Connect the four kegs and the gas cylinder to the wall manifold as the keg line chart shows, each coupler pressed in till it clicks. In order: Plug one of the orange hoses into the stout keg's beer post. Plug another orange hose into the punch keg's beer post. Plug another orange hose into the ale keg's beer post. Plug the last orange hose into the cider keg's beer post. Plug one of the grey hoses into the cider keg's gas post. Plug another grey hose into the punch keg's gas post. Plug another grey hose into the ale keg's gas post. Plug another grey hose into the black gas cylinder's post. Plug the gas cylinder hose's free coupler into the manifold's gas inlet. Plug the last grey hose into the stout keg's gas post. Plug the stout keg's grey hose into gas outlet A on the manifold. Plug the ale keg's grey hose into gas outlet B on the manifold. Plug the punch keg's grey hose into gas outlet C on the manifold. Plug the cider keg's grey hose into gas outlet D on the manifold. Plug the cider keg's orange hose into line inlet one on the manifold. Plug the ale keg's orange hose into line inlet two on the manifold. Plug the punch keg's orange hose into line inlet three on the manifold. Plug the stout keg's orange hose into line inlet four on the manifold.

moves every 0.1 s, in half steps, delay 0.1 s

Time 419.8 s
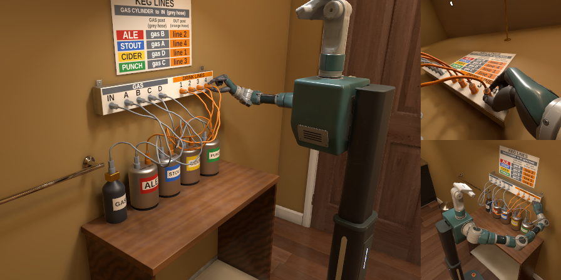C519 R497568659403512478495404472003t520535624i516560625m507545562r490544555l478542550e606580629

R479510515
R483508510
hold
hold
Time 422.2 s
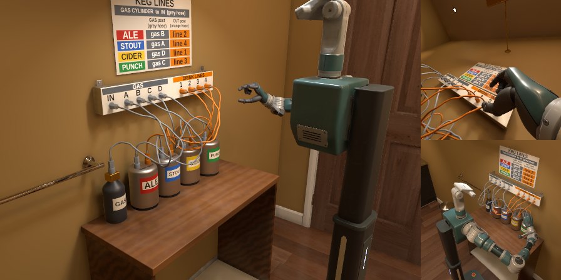C519 R534575636403513480493404473026t515519624i515575625m507544574r490540566l479539560e652579623

R534508464
R520506476
R509502488
hold
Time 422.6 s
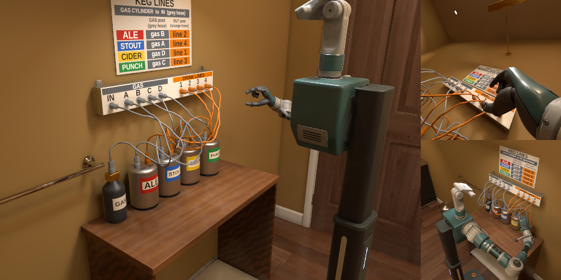C519 R541576629403512479494404473026t515519624i515575625m507544574r490540566l479539560e661575620

hold
hold
hold
hold
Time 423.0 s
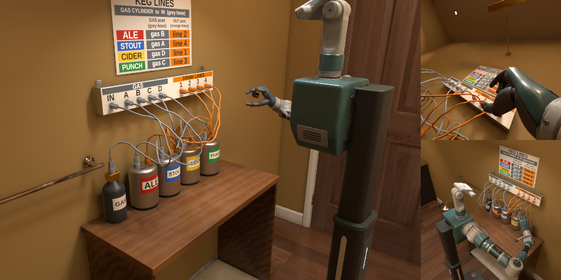C519 R541576630403512479494404473026t515519624i515575625m507544574r490540566l479539560e661575620

hold
hold
hold
hold
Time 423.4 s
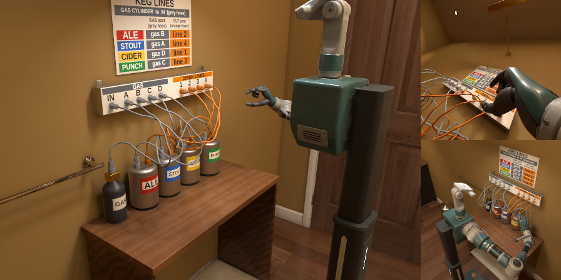C519 R541576630403512479494404473026t515519624i515575625m507544574r490540566l479539560e661575620

done
